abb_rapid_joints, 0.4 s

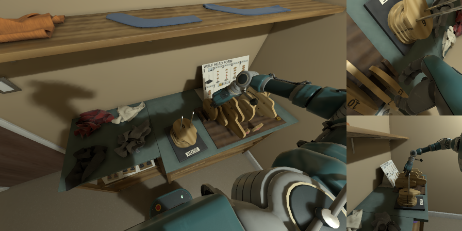R joints 95 85 -112 93 107 -53 -103, 477 -456 195, 41 -34 -85, -2 93 -38, 28, tips 15 26 124, 23 68 125, 7 69 125, -10 40 66, -22 39 59. Torso joints 807. Base. Head -20 53. Camera 122 -32 719, 56 -20 -80, -34 -94 0
MoveAbsJ [95.1,85.4,-112.4,93.4,106.7,-52.6,-102.9], vmax, fine, tool0;
g_MoveTo 27.7;
Set_thumb [14.9,25.6,124.3];
Set_index [23.4,67.9,125.1];
Set_middle [6.6,68.7,125.0];
Set_ring [-10.3,40.4,65.7];
Set_little [-21.6,39.3,59.4];
Set_torso [806.6];
Set_base [0.0,0.0,0.0];
Set_head [-20.1,53.3];

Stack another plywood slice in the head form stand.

MoveAbsJ [95.2,86.1,-112.3,93.8,106.6,-52.7,-103.2], vmax, fine, tool0;
g_MoveTo 27.4;
Set_thumb [15.2,25.8,124.3];
Set_index [23.4,68.0,125.1];
Set_middle [6.5,68.7,125.0];
Set_little [-21.3,39.3,59.5];
Set_base [-28.6,-16.9,0.0];
Set_head [-20.0,53.2];
